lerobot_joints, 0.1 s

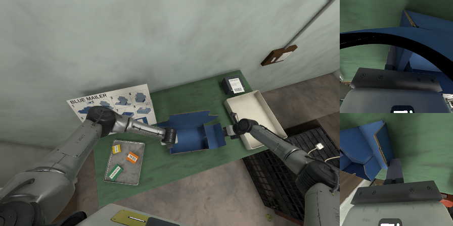R joints 50 41 -94 68 102 -49 -6, 469 -277 55, -14 39 -91, 31 -86 -41, 0. L joints 49 18 -109 87 47 -63 108, 348 45 26, 0 1 -100, 36 -93 -1, 9. Torso joints 540. Base. Head 13 69. Camera 215 11 883, 35 8 -93, 23 -97 0
{"right_j1.pos": 50.1, "right_j2.pos": 41.1, "right_j3.pos": -94.2, "right_j4.pos": 67.6, "right_j5.pos": 102.2, "right_j6.pos": -49.4, "right_j7.pos": -6.2, "right_grip.pos": 0, "left_j1.pos": 48.9, "left_j2.pos": 18.2, "left_j3.pos": -108.8, "left_j4.pos": 87.0, "left_j5.pos": 47.3, "left_j6.pos": -62.7, "left_j7.pos": 107.5, "left_grip.pos": 10, "t1.pos": 539.6, "forward.pos": 0.0, "left.pos": 0.0, "turn_left.pos": 0.0, "pan.pos": 13.2, "tilt.pos": 68.8}

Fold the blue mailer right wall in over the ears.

{"right_j1.pos": 48.4, "right_j2.pos": 38.6, "right_j3.pos": -94.3, "right_j4.pos": 66.0, "right_j5.pos": 101.9, "right_j6.pos": -47.9, "right_j7.pos": -5.9, "right_grip.pos": 0, "left_j1.pos": 48.6, "left_j2.pos": 18.7, "left_j3.pos": -108.9, "left_j4.pos": 87.4, "left_j5.pos": 46.6, "left_j6.pos": -62.2, "left_j7.pos": 107.8, "left_grip.pos": 8, "t1.pos": 537.6, "forward.pos": 0.0, "left.pos": 0.0, "turn_left.pos": 0.0, "pan.pos": 13.2, "tilt.pos": 68.8}
